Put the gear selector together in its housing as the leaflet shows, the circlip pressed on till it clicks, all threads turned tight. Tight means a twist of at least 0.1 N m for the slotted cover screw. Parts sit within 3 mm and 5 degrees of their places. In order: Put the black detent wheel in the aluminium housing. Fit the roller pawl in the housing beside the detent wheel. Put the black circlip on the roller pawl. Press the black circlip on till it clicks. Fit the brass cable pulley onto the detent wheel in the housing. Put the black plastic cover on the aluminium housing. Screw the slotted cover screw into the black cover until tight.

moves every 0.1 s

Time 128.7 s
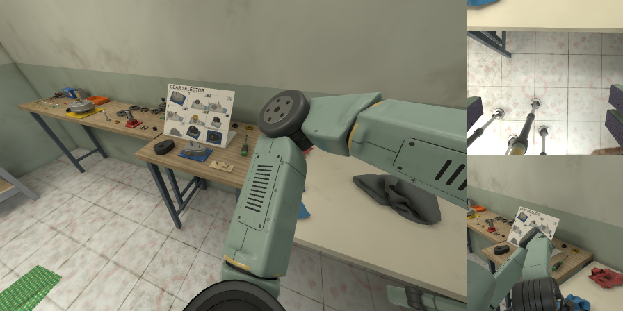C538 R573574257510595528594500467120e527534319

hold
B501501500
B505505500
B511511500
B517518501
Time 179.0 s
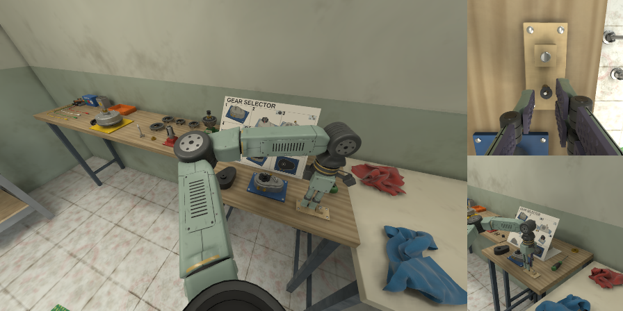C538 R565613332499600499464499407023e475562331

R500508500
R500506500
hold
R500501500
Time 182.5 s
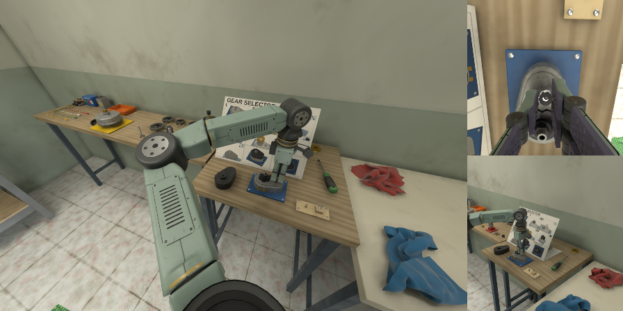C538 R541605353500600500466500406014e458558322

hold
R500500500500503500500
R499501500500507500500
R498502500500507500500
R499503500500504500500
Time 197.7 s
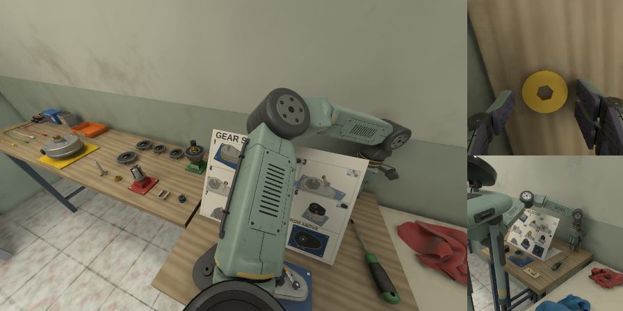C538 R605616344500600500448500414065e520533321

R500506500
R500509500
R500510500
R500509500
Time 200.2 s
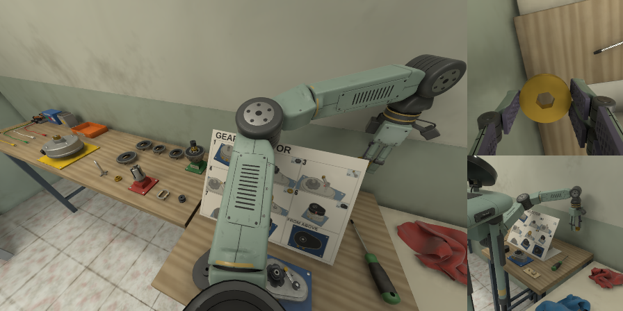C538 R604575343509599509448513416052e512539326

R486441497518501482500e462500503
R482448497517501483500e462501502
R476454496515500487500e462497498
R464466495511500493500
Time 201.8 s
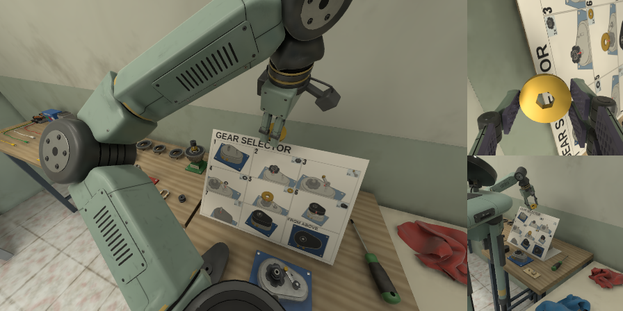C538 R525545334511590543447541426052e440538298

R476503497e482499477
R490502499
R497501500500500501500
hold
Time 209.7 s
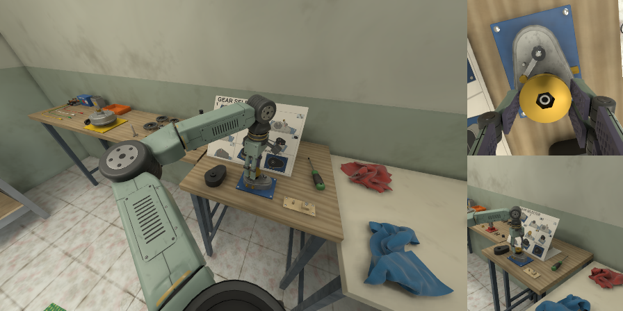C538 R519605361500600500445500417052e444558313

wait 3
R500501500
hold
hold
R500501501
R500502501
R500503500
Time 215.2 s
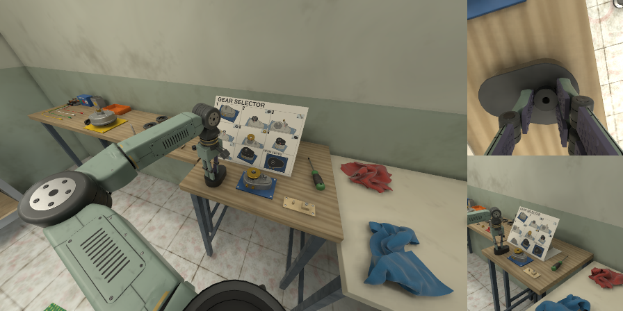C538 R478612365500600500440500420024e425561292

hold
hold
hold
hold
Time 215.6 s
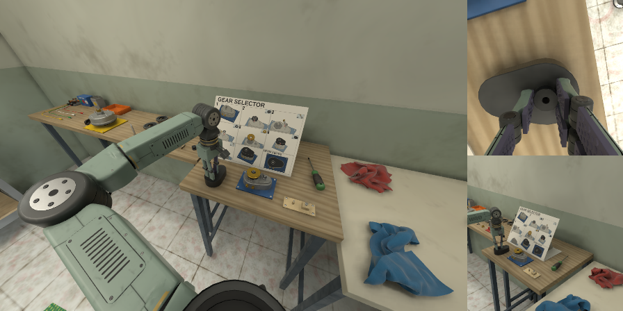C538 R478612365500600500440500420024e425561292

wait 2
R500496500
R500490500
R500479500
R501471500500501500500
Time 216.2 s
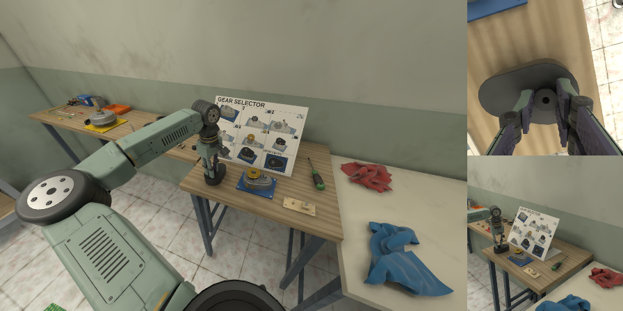C538 R478608365500600500440500420023e425559292

R505467500500505500500
R513467499500512500500
R526474498500524501500
R539483497500536500500
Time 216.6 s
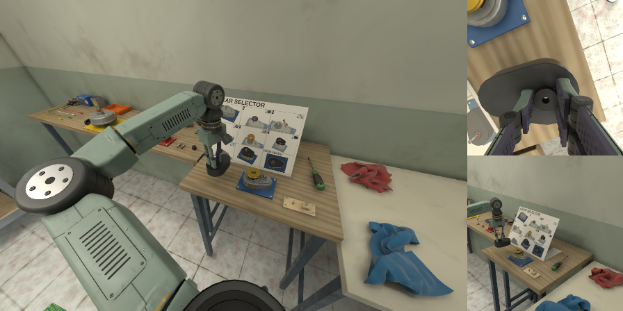C538 R483595364500600500427500432023e429554295

R549490496500544500500
R555492495500550500500e524490524
R555493495500551500500e527488524
R553494496500549500500e528495526
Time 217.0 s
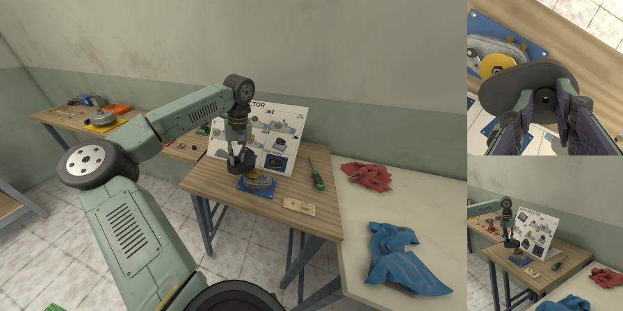C538 R505591362499600500400499495023e439551305

R543498497500540499500
R532501498500530499500
R518505498500517500500
R506507499500506500500
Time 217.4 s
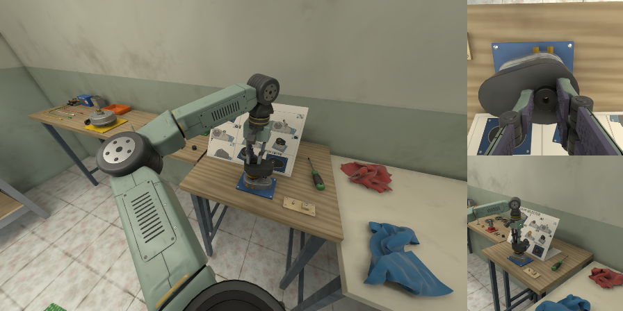C538 R519591361499600500408499539023e446553313

R501506500
R500503500
R500501500500500500500
hold
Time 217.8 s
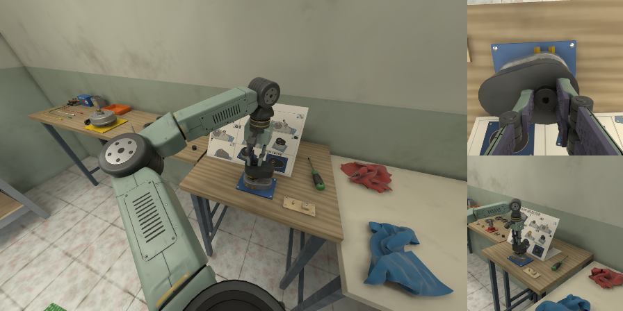C538 R520593361500600500408500540023e446554313

hold
R499501500
R500502500
R500503500
R500504500500501500500
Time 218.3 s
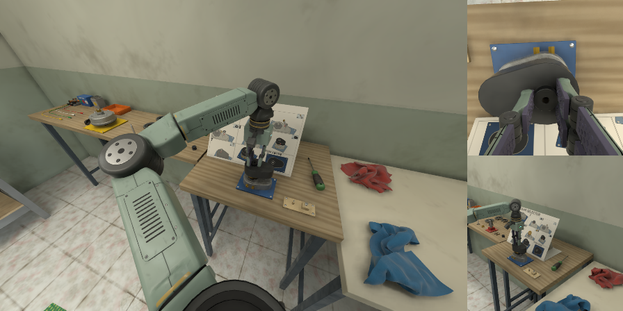C538 R519594361500600500408500540023e446554313

R500505500
R500505500
R500506500
R500506500
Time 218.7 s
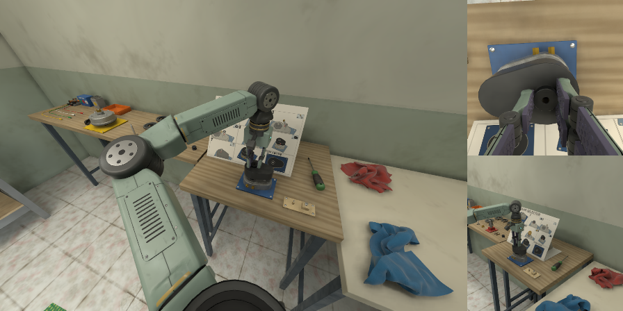C538 R519596361500600500409500540023e446555313

R500506500
R500505500
R500505500
R500505500
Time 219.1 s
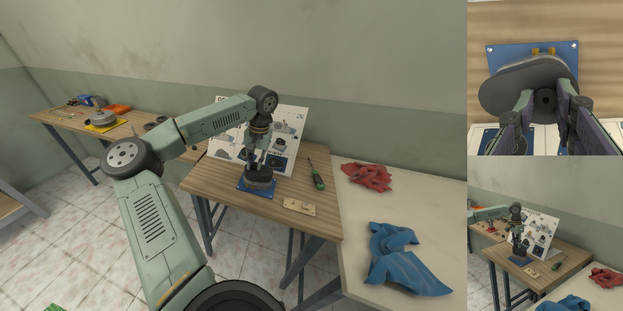C538 R519599361500600500409500540023e445556314

R500506500
R500506500
R500506500
R500505500
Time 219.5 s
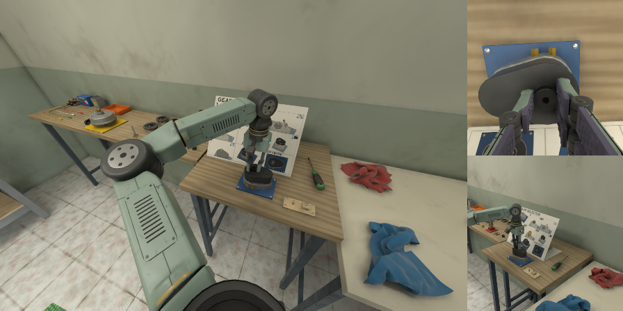C538 R519601362500600500409500540023e445558314

R500504500
hold
R500501500
hold
hold
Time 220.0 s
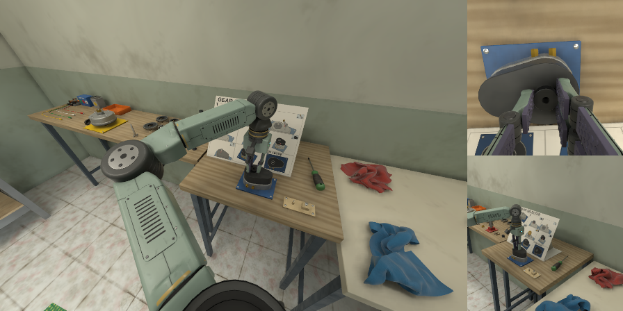C538 R519602362500600500409500540023e445558314

R500501500500500500510
hold
hold
hold
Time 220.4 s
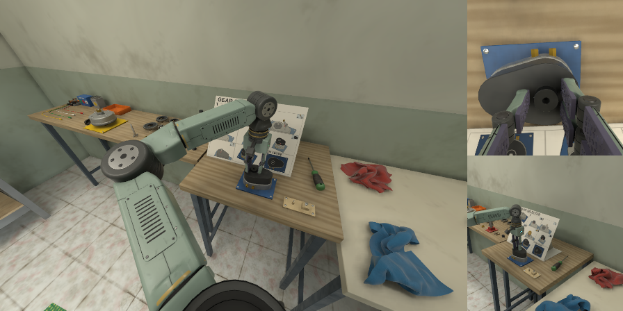C538 R519602362500600500409500540034e445558314

R500498500
R500493500
R501486500500498500500
R502480499501495500500
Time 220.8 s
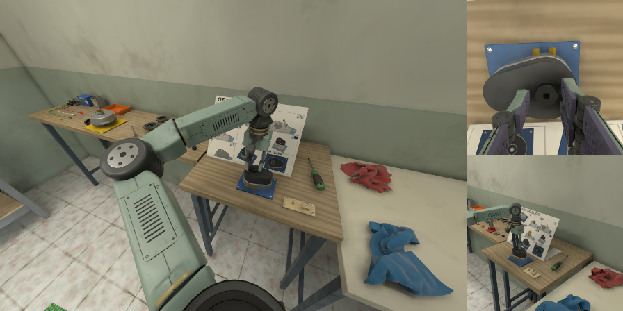C538 R520598361500600500408500538034e445557314

R504479497503486499486
R508485494505475498500
R512492492507464496500
R515498491508456494500
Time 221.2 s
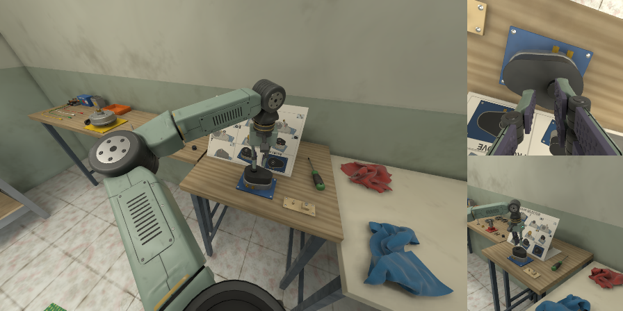C538 R524593359502600509400502499020e445551311

R516502490508452491500
R516503490508451489500e495499495
R516502489507451487500e496502497
R517502490506452485500e496497495
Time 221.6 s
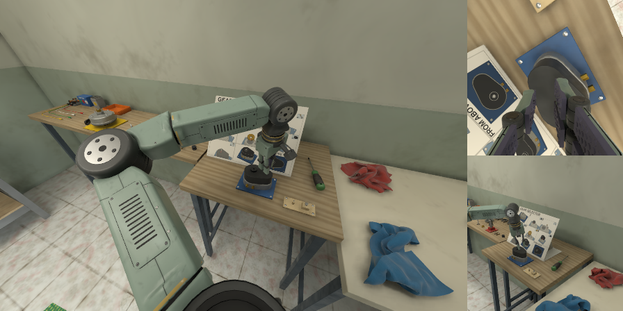C538 R531594354506597524426520436020e443548308

R516502490505452483500e497506500
R517502489504451480500e496509501
R517503489503452478500e497503499
R516502490502453477500
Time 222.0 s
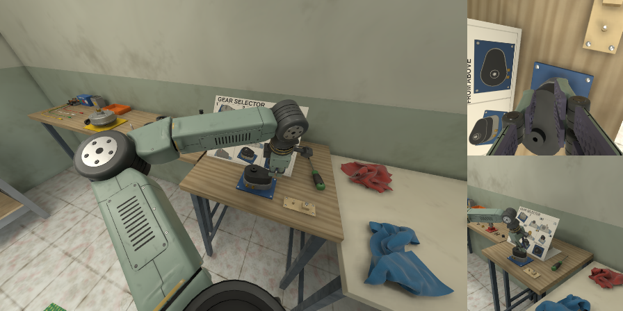C538 R538595350513592536493537408020e442549308

R516502489499455477500
R515503490496458478500
R516503489492457479500e509503509
R516503488487456481500e514513518
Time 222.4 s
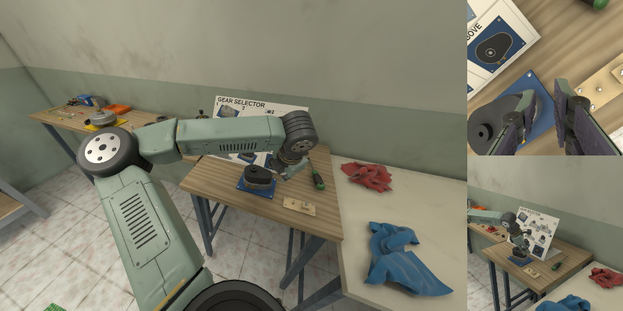C538 R544596346517590539558523422020e444547309

R516503488484454483500e518507518
R516503488482453485500
R516502488483453488500
R516502488483452490500e523503517
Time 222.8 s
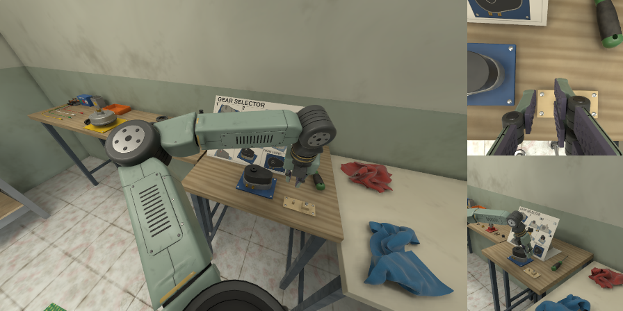C538 R551597341513595527597494475020e452547315

R515503488484452492500e523505517
R516504488485451493500e523497512
R515503488486451496500e524498512
R516502488487450497500e525501513
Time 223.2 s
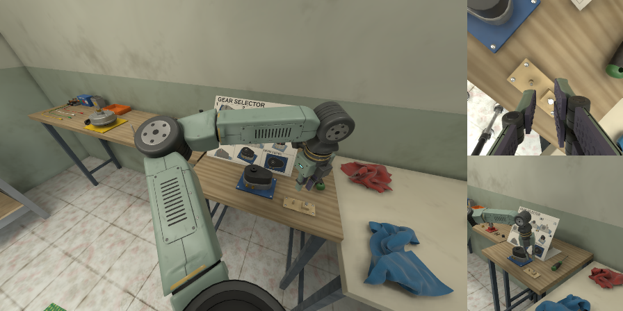C538 R558598336507599513588488546020e462548321

R515504489489452499500e524495509
R515505489490452501500e524487504
R512509490492460502500e521490503
R509514493494471502500e514495503
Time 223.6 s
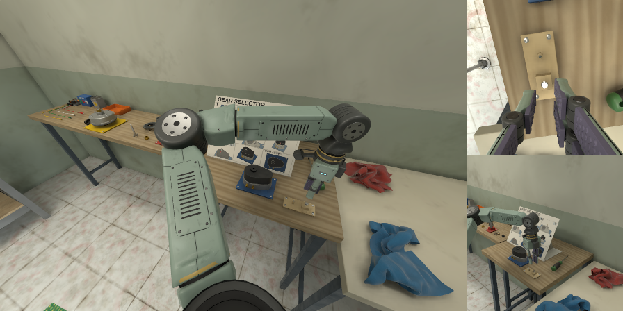C538 R563601331501600502544498590020e472544324

R505516496496483501500
R502514498499493500500
R501510499500498500500
hold
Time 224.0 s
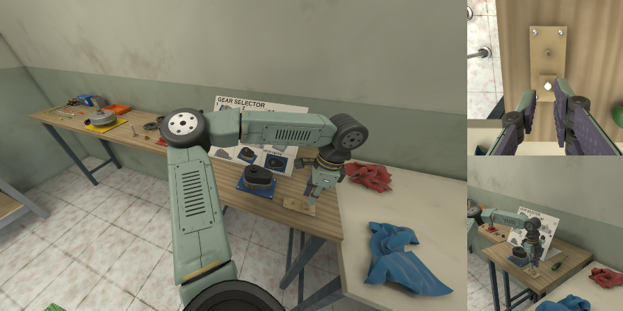C538 R564607330500600500534500594020e474545325

hold
hold
R499503501
R499507501
R499512502
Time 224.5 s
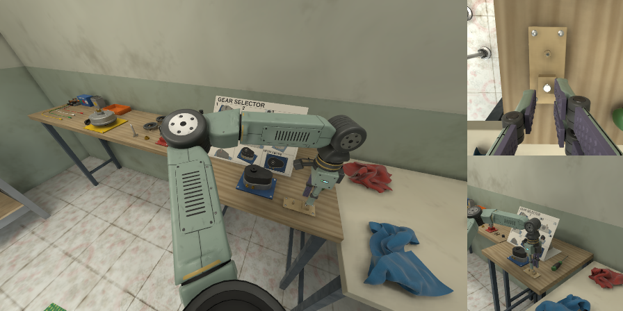C538 R564608331500600500534500594020e474546325

R500514501
R500514501
R500513500
R500509500
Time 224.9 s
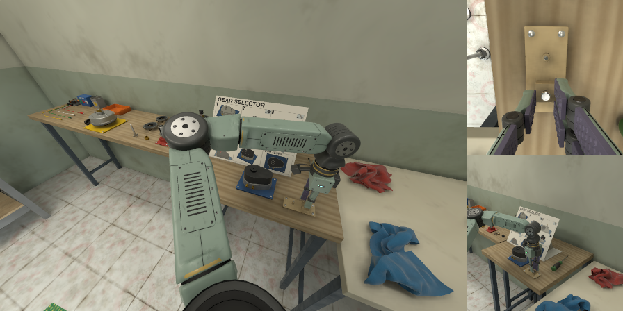C538 R564614331500600500534500594020e474548326

R500506500
hold
R500501500
R500500500500500500487
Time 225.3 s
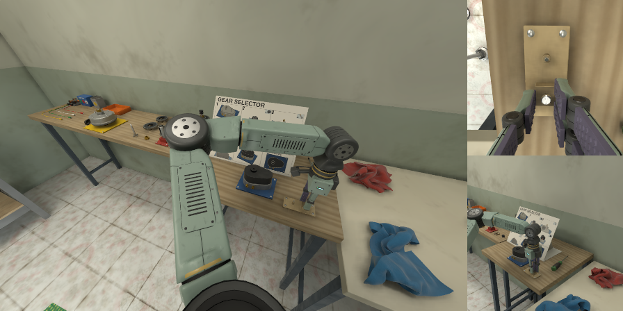C538 R564615331500600500534500594020e474548326

hold
hold
hold
hold
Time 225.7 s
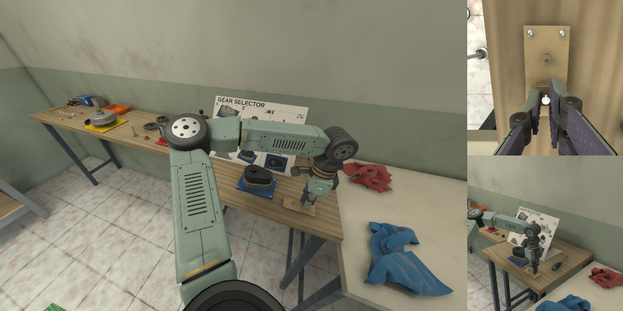C538 R564615331500600500534500594008e474548326

hold
R500500500500500500497
hold
hold
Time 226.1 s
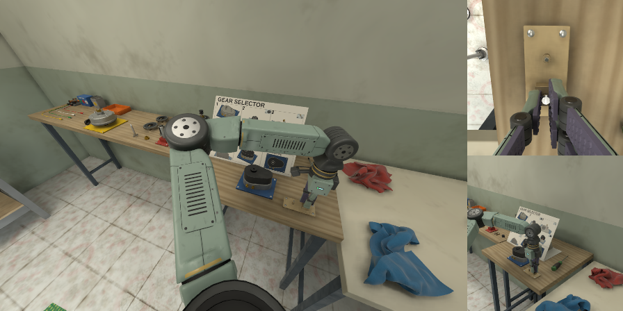C538 R564615331500600500534500594008e474548326

R500497500
R500493500
R500487500
R500483500
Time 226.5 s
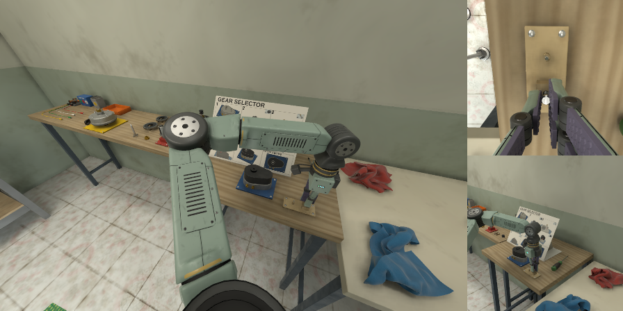C538 R564612331500600500535500594007e474547326

R498480501
R495478504
R485480510500502500500e486498494
R473481519500504500500e477502492
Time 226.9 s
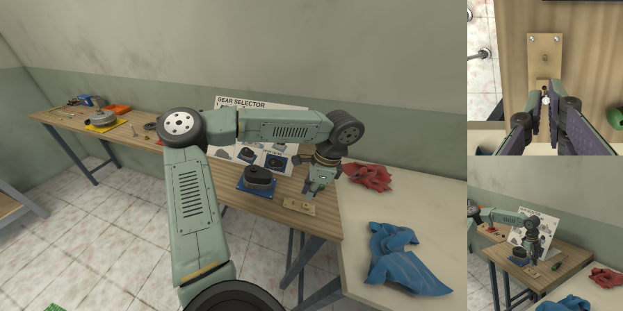C538 R561604333500600500535500594007e471544324

R460484527500505500500e468505488
R453485532500505500500e464507486
R448486535500506500500e465506484
R447486536500506501500e468506484
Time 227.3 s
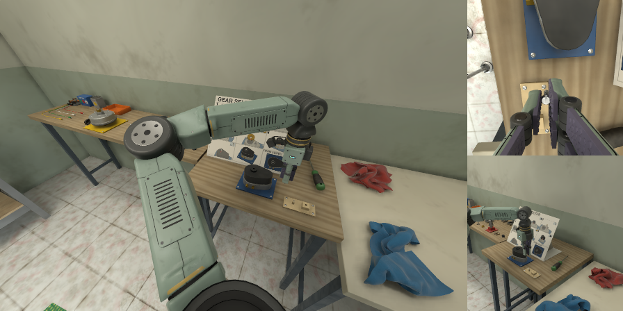C538 R542597346501600500543500590007e457547318

R449488535500506501500
R454489533500506501500
R462493527500505501500
R474498518500503500500
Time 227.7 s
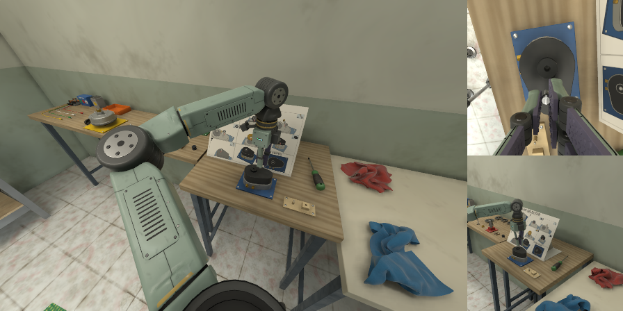C538 R523592359500600499550500587007e447549312

R487503510
R495506504501501501500
R500505500
R501503499
